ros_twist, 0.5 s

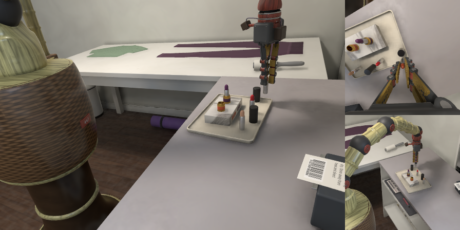R 805 151 94, 0 0 -100, 61 79 0, 13. Camera 671 -639 384, -22 86 -46, 98 18 -12

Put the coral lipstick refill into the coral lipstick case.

twist: {linear: {x: -0.163, y: -0.113, z: 0.079}, angular: {x: 0.00, y: 0.00, z: 0.00}}
gripper: {position: 0.012}
